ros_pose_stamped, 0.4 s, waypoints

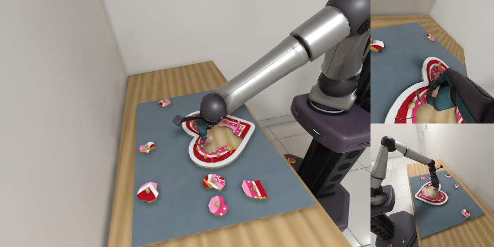R 564 1 46, -2 1 -100, 1 -100 -1, 2, tips 15 34 125, 16 57 126, 7 44 68, -10 42 60, -22 40 54. Base. Camera 673 514 561, -7 -76 -64, -98 18 -11
pose: {position: {x: 0.5644, y: 0.0008, z: 0.0459}, orientation: {x: -1.000, y: -0.007, z: 0.009, w: 0.006}}
gripper: {position: 0.0018}
thumb: {thumb_x: 0.0154, thumb_y: 0.0339, thumb_z: 0.1246}
index: {index_x: 0.0158, index_y: 0.0569, index_z: 0.1261}
middle: {middle_x: 0.0066, middle_y: 0.0443, middle_z: 0.0677}
ring: {ring_x: -0.0100, ring_y: 0.0420, ring_z: 0.0598}
little: {little_x: -0.0217, little_y: 0.0402, little_z: 0.0543}
base: {forward: 0.0000, left: 0.0000, turn_left: 0.000}

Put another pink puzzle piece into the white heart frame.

pose: {position: {x: 0.5680, y: 0.0003, z: 0.0405}, orientation: {x: -1.000, y: -0.006, z: 0.008, w: 0.006}}
gripper: {position: 0.0000}
thumb: {thumb_x: 0.0162, thumb_y: 0.0402, thumb_z: 0.1228}
index: {index_x: 0.0169, index_y: 0.0505, index_z: 0.1242}
middle: {middle_x: 0.0066, middle_y: 0.0443, middle_z: 0.0678}
ring: {ring_x: -0.0101, ring_y: 0.0421, ring_z: 0.0597}
little: {little_x: -0.0206, little_y: 0.0404, little_z: 0.0541}
base: {forward: -0.0004, left: -0.0004, turn_left: 0.000}
